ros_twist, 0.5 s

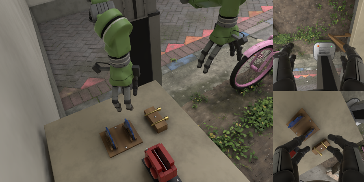R 457 -247 123, -1 0 -100, -83 55 1, 59, tips 18 -42 147, 18 33 147, -18 33 147, -18 -33 147. L 440 130 127, 0 0 -100, 0 -100 0, 126, tips 18 74 147, 18 -74 147, -18 -74 147, -18 74 147. Base. Camera 953 -360 613, -71 21 -67, 38 92 -11

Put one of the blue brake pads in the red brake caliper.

right_twist: {linear: {x: 0.060, y: -0.009, z: -0.012}, angular: {x: 0.00, y: 0.00, z: 0.94}}
right_gripper: {position: 0.030}
right_thumb: {thumb_x: 0.000, thumb_y: 0.022, thumb_z: -0.002}
right_index: {index_x: 0.000, index_y: -0.021, index_z: -0.004}
right_middle: {middle_x: 0.000, middle_y: -0.021, middle_z: -0.004}
right_ring: {ring_x: 0.000, ring_y: 0.021, ring_z: -0.004}
left_twist: {linear: {x: 0.000, y: 0.000, z: 0.000}, angular: {x: 0.00, y: 0.00, z: 0.00}}
left_gripper: {position: 0.126}
left_thumb: {thumb_x: 0.000, thumb_y: 0.000, thumb_z: 0.000}
left_index: {index_x: 0.000, index_y: 0.000, index_z: 0.000}
left_middle: {middle_x: 0.000, middle_y: 0.000, middle_z: 0.000}
left_ring: {ring_x: 0.000, ring_y: 0.000, ring_z: 0.000}
cmd_vel: {linear: {x: 0.000, y: 0.000}, angular: {z: 0.000}}
